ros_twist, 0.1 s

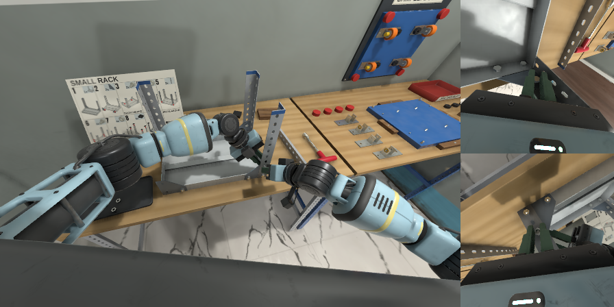R 508 -97 77, 57 44 -69, -27 90 35, 12. L 547 -79 79, -5 -65 -76, 24 -74 63, 12. Base. Head 5 49. Camera 142 6 575, 66 5 -75, 8 -100 0

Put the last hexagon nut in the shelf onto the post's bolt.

right_twist: {linear: {x: -0.004, y: -0.001, z: 0.001}, angular: {x: 0.00, y: 0.00, z: 0.00}}
right_gripper: {position: 0.000}
left_twist: {linear: {x: 0.000, y: 0.000, z: 0.000}, angular: {x: 0.00, y: 0.00, z: 0.00}}
left_gripper: {position: 0.000}
cmd_vel: {linear: {x: 0.000, y: 0.000}, angular: {z: 0.00}}
head: {pan: 0.00, tilt: 0.00}
